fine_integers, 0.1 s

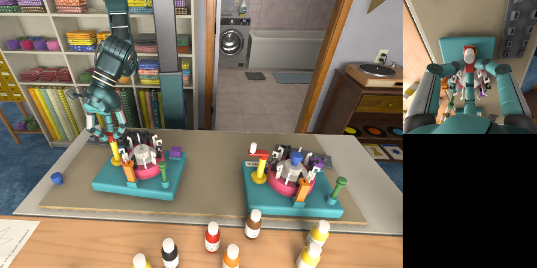R 54 533 166, 5 0 -100, -71 -70 -3, 18, tips 0 -19 152, 16 9 152, -13 7 152. Base. Camera -168 1089 559, -8 -80 -59, -100 10 0
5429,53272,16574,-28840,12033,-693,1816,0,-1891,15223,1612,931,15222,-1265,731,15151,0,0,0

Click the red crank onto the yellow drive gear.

5412,53289,16601,-28833,12026,-688,321,0,-160,14385,-389,-570,13923,438,-271,14147,6,0,-4
